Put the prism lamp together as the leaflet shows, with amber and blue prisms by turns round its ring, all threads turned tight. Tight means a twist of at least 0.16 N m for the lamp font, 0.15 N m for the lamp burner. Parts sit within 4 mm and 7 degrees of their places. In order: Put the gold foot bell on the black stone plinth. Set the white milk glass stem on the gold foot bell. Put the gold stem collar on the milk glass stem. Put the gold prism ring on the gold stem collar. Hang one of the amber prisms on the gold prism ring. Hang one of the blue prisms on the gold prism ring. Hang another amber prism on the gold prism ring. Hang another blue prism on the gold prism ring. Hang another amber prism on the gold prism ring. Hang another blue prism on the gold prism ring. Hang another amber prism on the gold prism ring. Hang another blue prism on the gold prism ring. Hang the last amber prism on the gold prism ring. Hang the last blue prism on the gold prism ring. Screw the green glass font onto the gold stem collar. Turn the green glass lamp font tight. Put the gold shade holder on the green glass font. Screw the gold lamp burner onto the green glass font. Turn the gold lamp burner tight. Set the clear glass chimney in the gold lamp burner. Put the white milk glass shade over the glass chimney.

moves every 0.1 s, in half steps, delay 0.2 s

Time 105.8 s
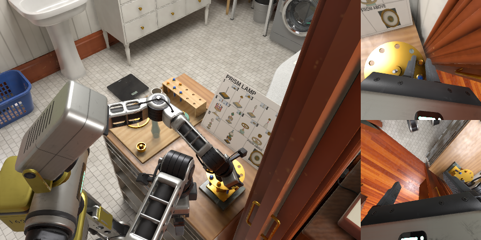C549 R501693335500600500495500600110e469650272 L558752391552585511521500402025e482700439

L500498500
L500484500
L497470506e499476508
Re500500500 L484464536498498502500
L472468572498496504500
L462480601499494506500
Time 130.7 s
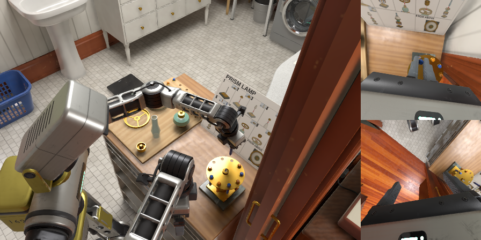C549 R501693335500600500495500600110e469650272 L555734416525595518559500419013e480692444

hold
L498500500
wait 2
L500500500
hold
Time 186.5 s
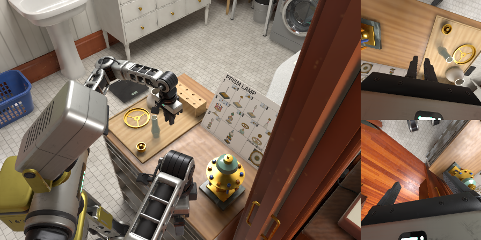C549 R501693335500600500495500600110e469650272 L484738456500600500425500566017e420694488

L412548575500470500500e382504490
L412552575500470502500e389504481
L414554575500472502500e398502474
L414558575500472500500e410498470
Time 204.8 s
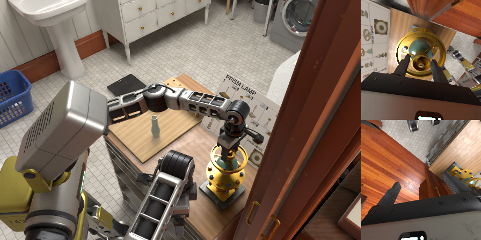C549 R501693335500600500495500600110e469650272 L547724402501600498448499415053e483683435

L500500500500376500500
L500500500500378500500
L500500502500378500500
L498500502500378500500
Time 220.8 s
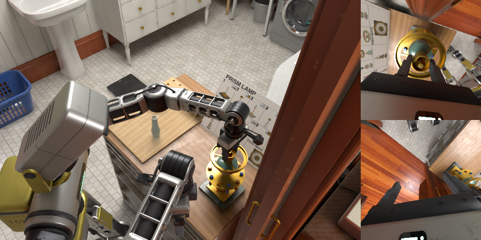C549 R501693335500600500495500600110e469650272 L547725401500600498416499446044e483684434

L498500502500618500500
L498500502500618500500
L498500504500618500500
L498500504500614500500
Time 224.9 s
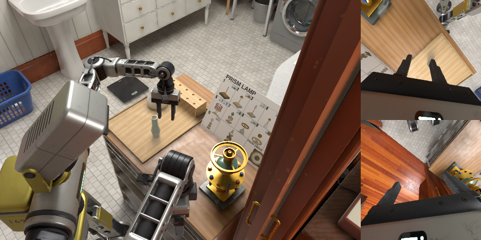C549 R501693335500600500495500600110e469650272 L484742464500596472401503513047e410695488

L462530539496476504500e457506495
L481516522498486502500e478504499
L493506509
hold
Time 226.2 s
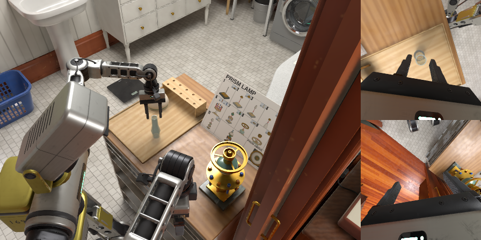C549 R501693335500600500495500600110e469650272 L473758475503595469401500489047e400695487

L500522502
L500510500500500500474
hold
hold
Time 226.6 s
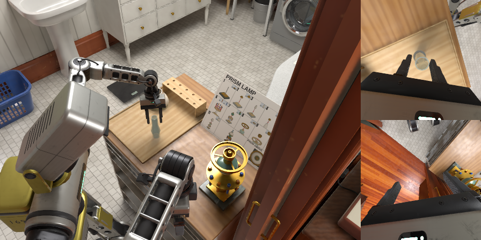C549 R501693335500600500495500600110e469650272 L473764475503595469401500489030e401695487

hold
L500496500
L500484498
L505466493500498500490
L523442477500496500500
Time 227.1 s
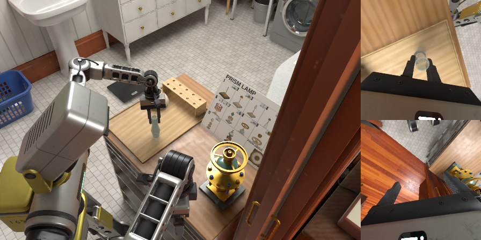C549 R501693335500600500495500600110e469650272 L473761474503595469401500489028e401695487

L543422459500494500500
L560412443500492500500
L567410436500490500500
L571412433500488500500
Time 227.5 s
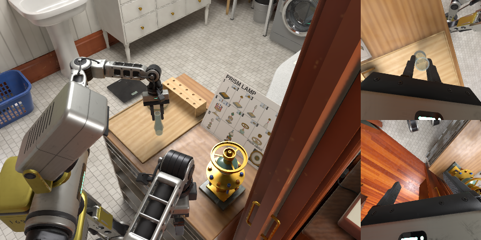C549 R501693335500600500495500600110e469650272 L483745465505595470401500484028e406695488

L572414431498488500500e584484496
L574416429498488500500e589476489
L574418427500488500500e591470483
L574422427500488500500
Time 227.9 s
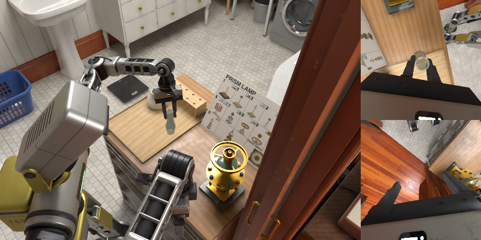C549 R501693335500600500495500600110e469649272 L496729452507595470403499476028e424692487

L576422429500488498500
L578424426500488498500
L578426424500486498500
L579430422500486500500
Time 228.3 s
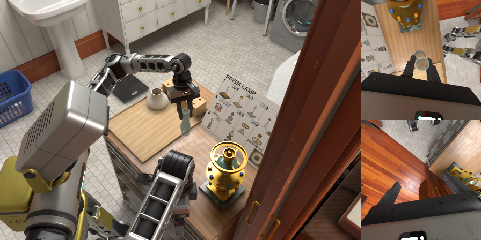C549 R501693335500600500495500600110e469650272 L512712436510595471405500468028e445685480

L581432422500488500500
L583436420500488498500
L583442420500486498500
L583456422500486498500
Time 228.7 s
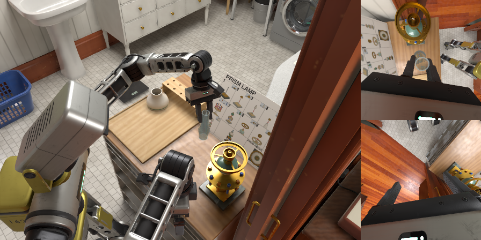C549 R501693335500600500495500600110e469650272 L531696417512595472409499458028e464676464

L578470426500486498500
L560488445502490498500
L538500465502494498500
L518504486
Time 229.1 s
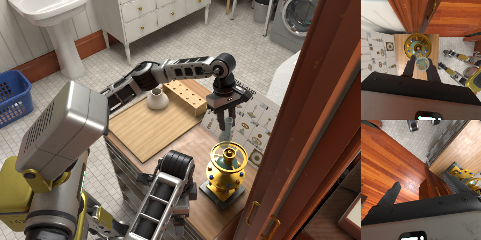C549 R501693335500600500495500600110e469650272 L545691403515595474413499450028e476669443

hold
hold
hold
hold
hold
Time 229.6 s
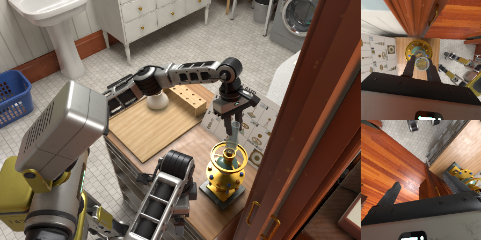C549 R501693335500600500495500600110e469650272 L547691402515595474414500450028e477669440

hold
L496500498502500498500
L491502495503500494500
L489504493507500489500e483496528
L487508491508500485500
L489510493506500485500
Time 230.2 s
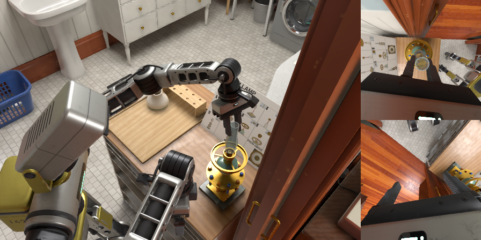C549 R501693335500600500495500600110e469650272 L546692401518595475414504449028e475669444

L496512496505500489500
L500514500505500493500
L500514500504500496500
L498512500
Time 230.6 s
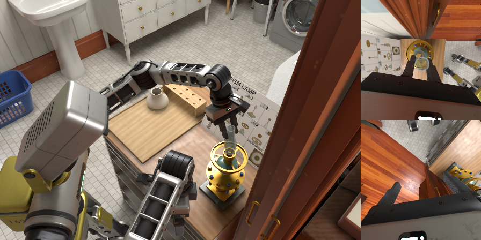C549 R501693335500600500495500600110e469650272 L544695400528594481415515450028e473669449

L498510500
L498508498
L498504498
L498502498498500502500
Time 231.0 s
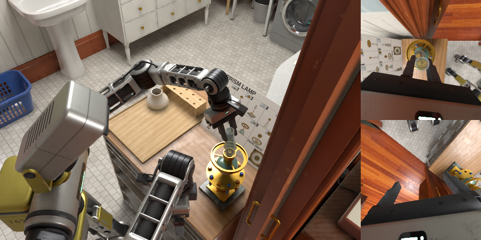C549 R501693335500600500495500600110e469650272 L544697400529594481415516450028e473670450

L500504500496500504500
L509506505493500511500
L515510508490500517500
L515512508490500517500
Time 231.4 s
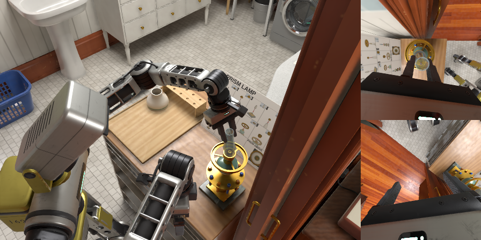C549 R501693335500600500495500600110e469650272 L544698400527594479415513450028e474671449

L513512507493500513500
L507506505
hold
hold
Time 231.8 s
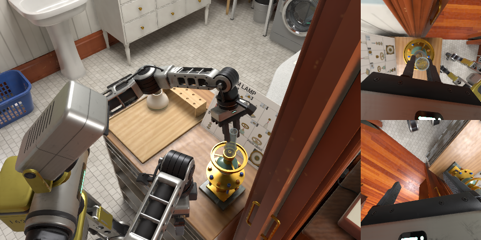C549 R501693335500600500495500600110e469650272 L547700402516595473414500449028e476673445

L502502502500500500500
hold
hold
L500502500500500500516
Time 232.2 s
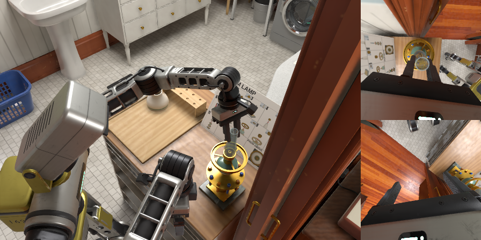C549 R501693335500600500495500600110e469650272 L547700402515595473414500449028e476673445

hold
hold
hold
L500496500
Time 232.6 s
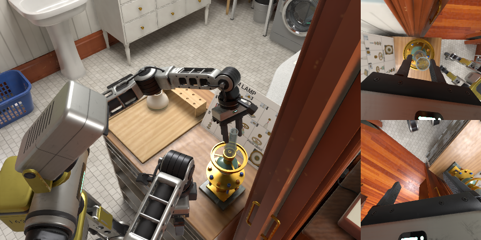C549 R501693335500600500495500600110e469650272 L547700402515595473414499449044e476673445

L500482500
L498464502
L491444513500496498500
L482438532500492498500
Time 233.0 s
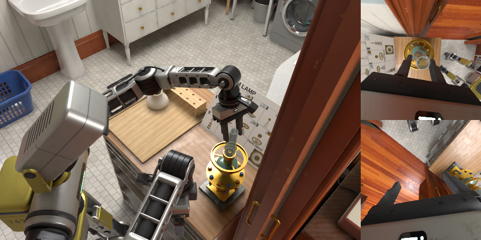C549 R501693335500600500495500600110e469650272 L547697402515595473414499449044e476671444

L463478565500486498500
L448528591498480496500
L440558606497476494500
L438562606497474494531
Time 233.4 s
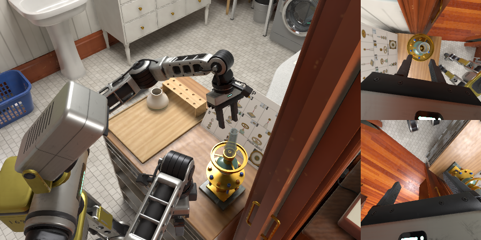C549 R501693335500600500495500600110e469650272 L538694417522594474421502439044e469671456

L440564602498474496500
L440564602496476496500
L440566604496478496500e397542567
L440566602498476496500
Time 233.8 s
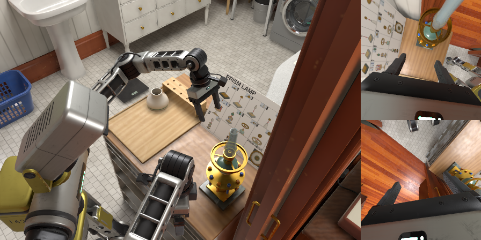C549 R501693335500600500495500600110e469650272 L527705437529593477432503427075e450682477

L441564600498476496500
L442566602498476496500
L442566604498476496500
L440566604498476496500
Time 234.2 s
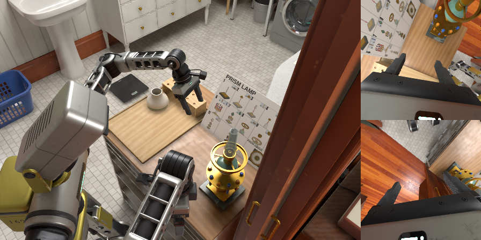C549 R501693335500600500495500600110e469650272 L515719458536591480446503416075e428690486

L440564602497476494500
L442564602497476494500
L442564602498476496500
L440564604498476496500e432514490
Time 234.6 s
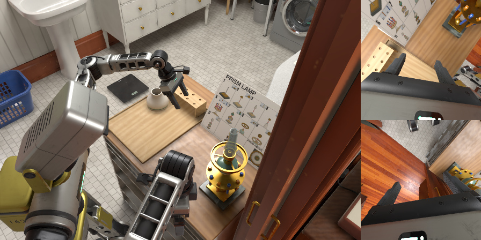C549 R501693335500600500495500600110e469650272 L502733480543589485462503408075e407695488

L440564604497476494500e440514487
L440564604497476494500e450514488
L440562604497476494500
L438560604498476496500
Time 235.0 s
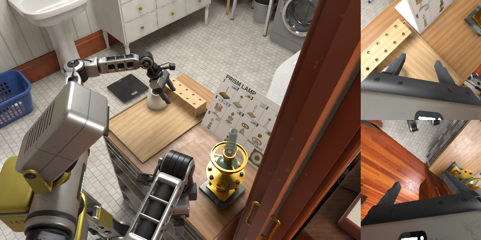C549 R501693335500600500495500600110e469650272 L490747503548587491479502402075e394698486

L439556600500476496500
L447548593500478496500
L460534571500484496500e496512496
L475520545500488498500
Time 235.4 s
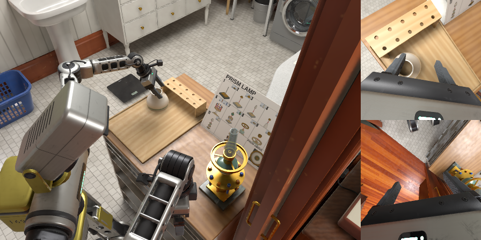C549 R501693335500600500495500600110e469650272 L477759524552585498496500400075e390699485

L488510520
hold
L500500500
hold
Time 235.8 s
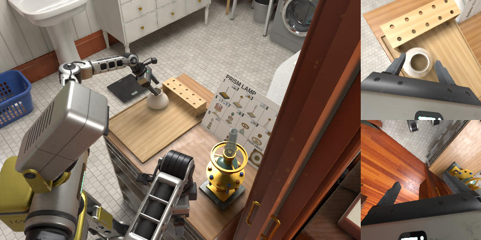C549 R501693335500600500495500600110e469650272 L474762530553585501501500400075e390700485

hold
L500510502
L500520502
L500530502
L500532500
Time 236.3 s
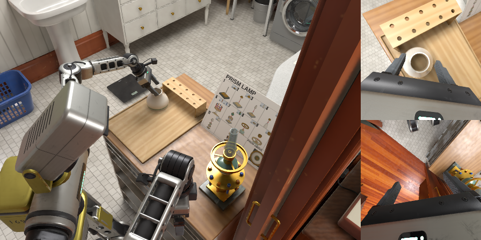C549 R501693335500600500495500600110e469650272 L474764530553585501501500400075e391700485

L500522500
L500510500500500500472
hold
hold
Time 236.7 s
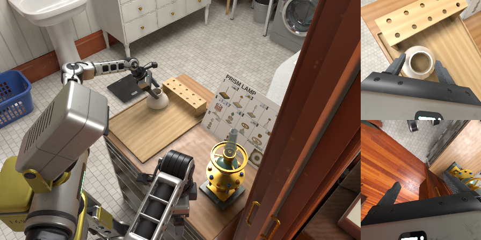C549 R501693335500600500495500600110e469650272 L474768530553585501501500400073e393700485

hold
L500498498
L502486498
L505468493
L517446470
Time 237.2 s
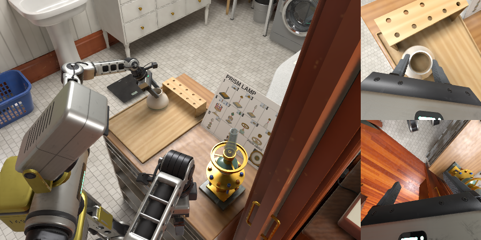C549 R501693335500600500495500600110e469650272 L474768530552585501501500400056e392700485

L532428446500500498500
L544420428e485492496
L549418420e492496497
L550418415e504498502
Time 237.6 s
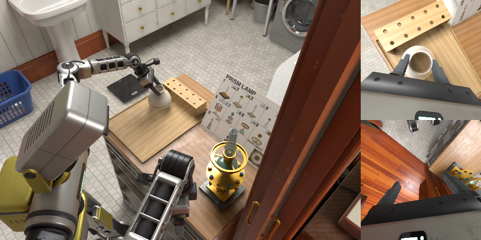C549 R501693335500600500495500600110e469650272 L481752518553585501501500400056e389698484

L550420413
L552422413
L552424411
L554424411
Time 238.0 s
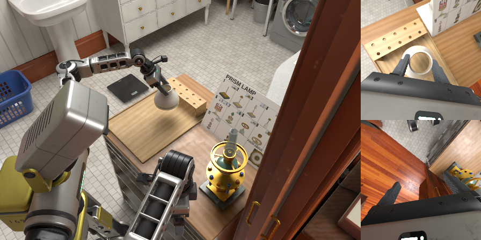C549 R501693335500600500495500600110e469649272 L492735500553585501501501400056e391697485

L554424411
L552424413
L552424411
L552426411
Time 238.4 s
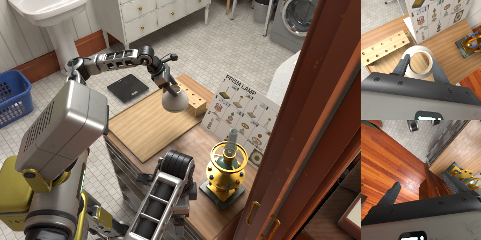C549 R501693335500600500495500600110e469650272 L503719481553585501501500400056e403695487

L554426411
L554426411
L554426411
L552426411e598458474
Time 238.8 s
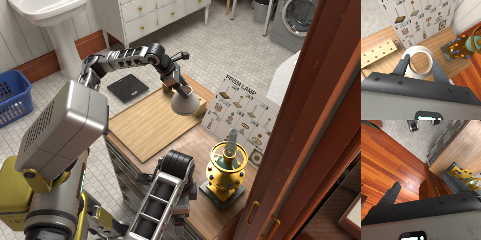C549 R501693335500600500495500600110e469649272 L512705464553585501501500400056e423691487

L552426411e594450465
L552426411e593448455
L554426409e590448445
L554426409e585444436
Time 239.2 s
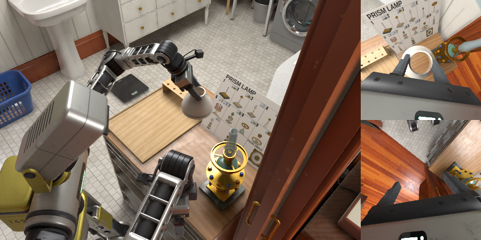C549 R501693335500600500495500600110e469650272 L523690445553585501501500400056e444681480

L554428411e576444429
L550434415
L545442422
L533458442
